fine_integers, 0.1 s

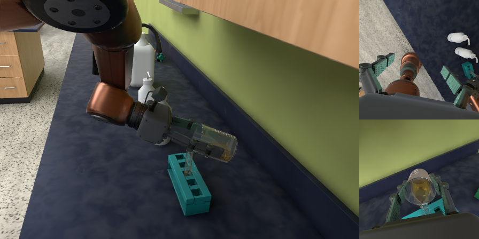R 491 -651 158, 48 -82 -32, -87 -50 0, 68. L 587 -35 417, 0 0 -100, 0 -100 0, 138. Camera -41 -828 508, 79 40 -47, 49 -87 7
49106,-65097,15811,18731,-10833,13504,6807,58749,-3543,41713,-31413,-9,14,13800

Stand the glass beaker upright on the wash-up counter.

49138,-65136,15760,18808,-10856,13414,5870,58754,-3557,41708,-31415,-9,11,13800
